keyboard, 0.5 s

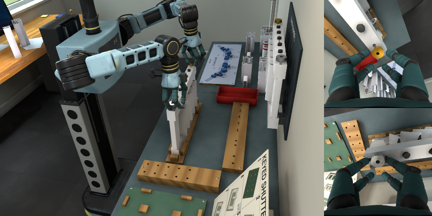R -6 580 889, 7 100 -4, 43 0 90, 36, tips 19 -26 131, 19 26 131, -19 16 129, -19 -16 129. L 91 580 1237, 7 100 5, -63 0 77, 33, tips 19 24 131, 19 -24 131, -19 -17 129, -19 17 129. Base. Camera 834, -6 56 83, 99 10 0

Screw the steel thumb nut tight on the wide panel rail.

R> a6 w18 q62 thumb 0 2 0 index 0 -1 0 middle 0 3 1 ring 0 -4 1 L> a18 r1 w2 q62 index 0 1 0 middle 0 -1 0 ring 0 2 0
